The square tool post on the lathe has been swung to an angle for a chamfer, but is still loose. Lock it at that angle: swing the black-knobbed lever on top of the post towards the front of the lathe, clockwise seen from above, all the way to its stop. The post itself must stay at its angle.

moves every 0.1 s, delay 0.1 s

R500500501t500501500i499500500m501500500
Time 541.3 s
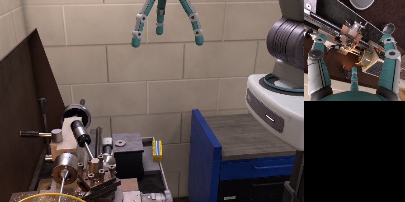C523 R506533406500600500512500401119t500431623i559534623m441534623e561471424

R497502502500502500500t500512500i490494500m510494500
R492506503500506501500
R484511504499512502500t500511499i491495499m509495499
R477516504499516502500t500507499i491495499m509495499
R472521504499518502500t500506500i490494500m510494500
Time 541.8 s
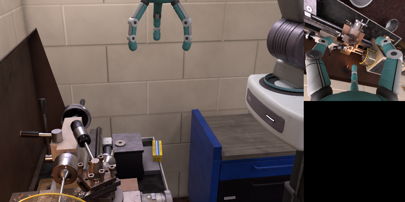C523 R501537406498600500498499400096t500445623i547527623m453527623e557473423

R469524505499519502500t500505500i491495500m509495500
R467525505499519503500t500505500i495497500m505497500
R467525505498519503500t500506500i497498500m503498500
R468525505498519503500t500498500i497498500m503498500
R469526505498519503500t500504501i488493499m512493499
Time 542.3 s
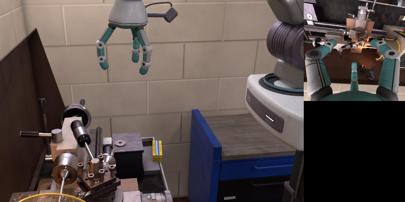C523 R486548408495600499469497405078t500453623i539522623m461522623e546479422

R470526505498519503500t500503500i499500500m501500500
R470527505498518503500t500505500i498499500m502499500
R471528505498518503500i505503500m495503500
R472529505498519503500
R474528504498519502500i503502500m497502500
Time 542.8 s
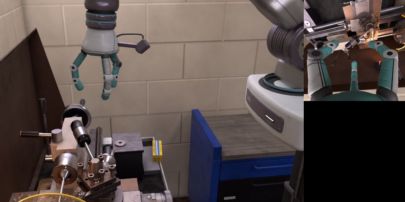C523 R469564410490599498438492422072t500456623i536521623m464521623e530492421

R476528504497519502500
R480527504497518503500
R483526503497518503500
R487525502497516502500
R490524502498514502500t500501500i499499500m501499500
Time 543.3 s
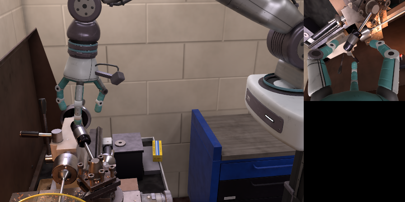C523 R459578411486599498417487445074t500456623i538522623m462522623e521504421

R493523502498509502500t500503500i496498500m504498500
R496521501t500509499i488493499m512493499
R499518501t500501500i499500500m501500500
R500515501t500507499i492495499m508495499
R500511502t500501500i500500501m500500501
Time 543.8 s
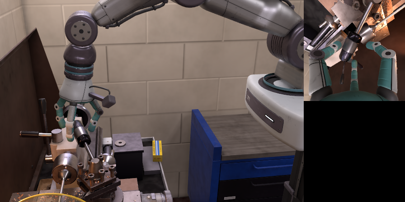C523 R457587411485599498413485453061t500461623i532518623m468518623e518509421

R501508502t500507499i491495498m509495498
R502505502t500505500i496498500m504498500
R502503502t500511500i490494500m510494500
Rt500511501i491495501m509495501
Rt500511501i491495501m509495501
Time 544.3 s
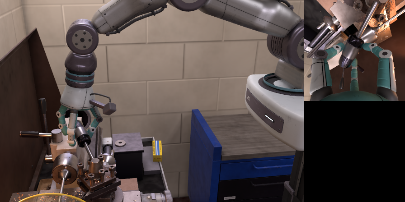C523 R457591411484599498413485452042t500471623i523513623m477513623e518511421

Rt500502499i498499499m502499499
Rt500508496i491495495m508496495
Rt500514493i484491490m514492491
Rt500516493i483490490m515491491
Rt500519492i484491491m513492493
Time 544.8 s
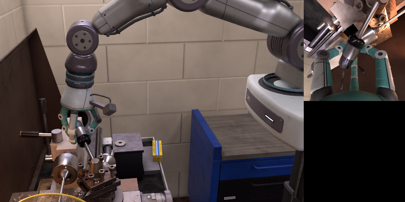C523 R457591411484599498413485452025t500473623i515509620m488507619e518511421

R502497502t500520493i486492493m510494495
R503496502
Rt500519493m509494495
hold
hold
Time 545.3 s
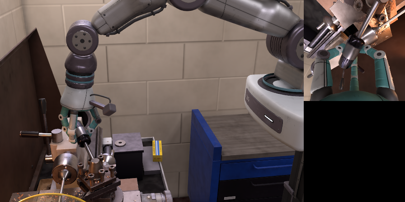C523 R457591411484599498413485452023t500473623i514508621m489506619e518510421

R506496504499505500500
R510496507498510500500i487491492m509493494
R515496509498515499500m511493493
R518496509497519499500
R520496508497521499500
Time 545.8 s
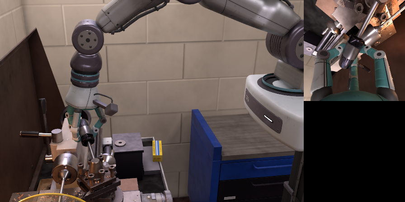C523 R460591413484599498407485466023t500473623i514508621m489506620e519507422

R520497507497521500500
R521497505497521499500
R521496504497521499500i485491491
R521497502497521499500
R520497500497521500500
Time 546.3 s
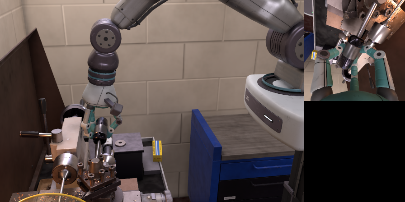C523 R469591416484599498401484502023t500473623i514508621m489506619e523500423

R521496499497521499500
R521496497497521499500
R520497496497520499500
R518497495497519500500
R515496494497516500500
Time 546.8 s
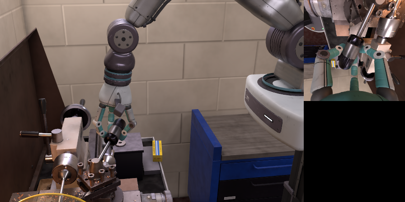C523 R477591415485599498408487537023t500473623i514508621m490506619e527495423

R511496495498512500500m509495495
R504497498499507500500
Ri488492491m508495495
R501496499
Ri489492492m507495495
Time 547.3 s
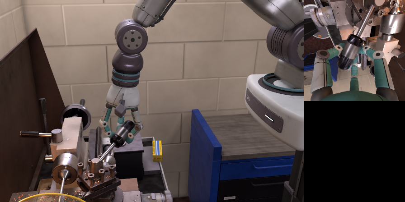C523 R481591414485599497414488550022t500472623i512507621m491505619e529493422

Ri489492492m507495495
R502496499500502500500i489492492m507495496
R504496498499504500500i489491492m507495496
R506496497499506500500i489491492m507494496
R507496496499507500500i488491491m507494495
R508496495499507500500i487490490m508493494
R510496493499507500500i486489490m508493494
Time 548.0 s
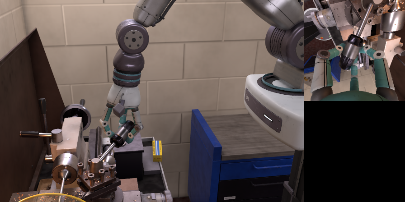C523 R482591414485599497419489557022t500474623i514508621m490506620e530492422

R511496492499507500500i485491491m510494493
R503499499501498500500
R502498499
hold
hold
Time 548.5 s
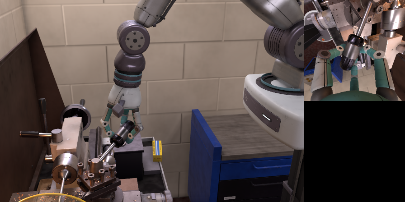C523 R482592414484599497420489558021t500475623i514508621m490506620e530492422

hold
R503497497
R503497498t500510497i492495496m506497497
R502497498t500501500i499500500m501500500
R501496499t500498500i502501500m498501500
R501496499t500497500i503502500m497502500
R500496500t500492499i511506500m488507501
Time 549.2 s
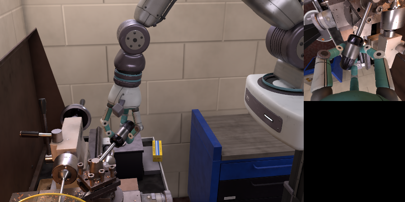C523 R482591414485599497420489559025t500473624i515509622m489506621e530492422

R500496501t500478499i524514500m473515501
R500495502t500470498i533519499m462522499
R501493503t500482499i522513500m475515500
R502489503t500495500i510506500m488507500
R503482503m499500501
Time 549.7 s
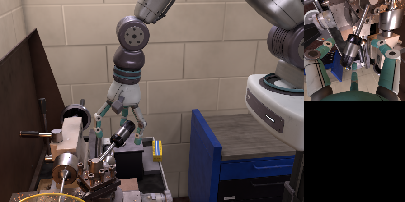C523 R482589413485599497420489558091t500445622i544525623m456526622e530491422

R505474502
R507465502
R508460502
R508457503
R507460503
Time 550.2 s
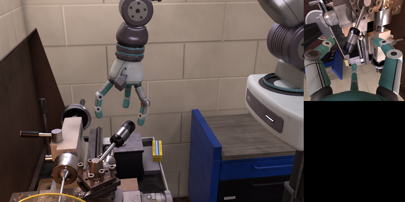C523 R484575414484599497420489558091t500448623i545526623m455526623e538484424

R506467503
R504478502
hold
R500497502
hold
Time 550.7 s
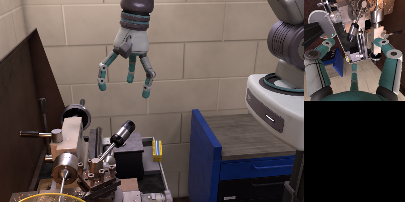C523 R486561414485599497420489558091t500448623i545526623m455526623e545478425

hold
hold
R501500501
R501501501
R500502501
hold
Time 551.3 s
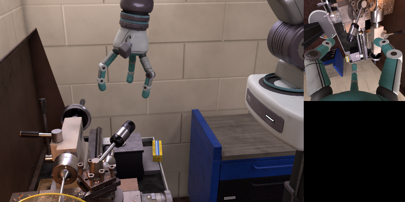C523 R486562414485599497420489558091t500448623i545526623m455526623e545479425

hold
hold
hold
hold
hold
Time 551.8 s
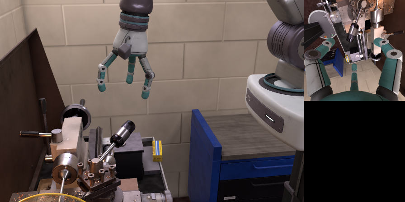C523 R486562414485599497420489558091t500448623i545526623m455526623e545479425

hold
hold
hold
hold
hold
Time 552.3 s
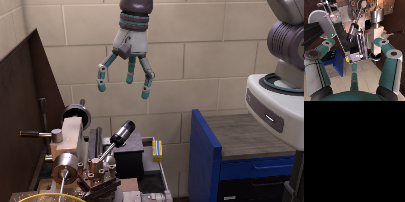C523 R486562414485599497420489558091t500448623i545526623m455526623e545479425

done
